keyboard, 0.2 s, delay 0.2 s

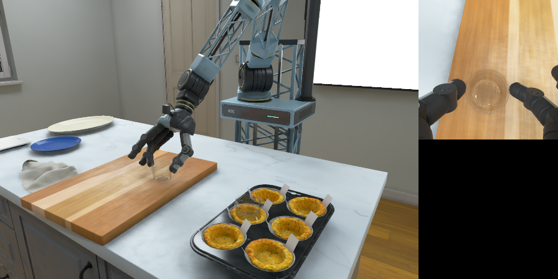R -145 347 859, -33 77 -55, -87 -3 48, 60, tips 0 -43 175, 30 94 176, 0 40 178, -30 94 176. Camera 428, 0 30 95, 100 1 0

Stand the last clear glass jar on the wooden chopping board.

> d27 r23 s19 k1 z22 thumb 0 -7 0 index 0 15 -8 middle 0 7 0 ring 0 15 -8
